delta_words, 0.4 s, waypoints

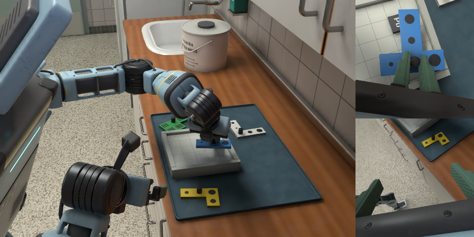R -92 527 604, 18 63 76, 96 4 -26, 110. L 104 685 995, 19 84 51, 94 -1 -34, 15. Base. Camera 785, 0 52 85, 100 1 0

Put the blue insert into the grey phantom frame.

R down 1 L left 32 down 5 away 6 ccw 14 close 15 B500500500
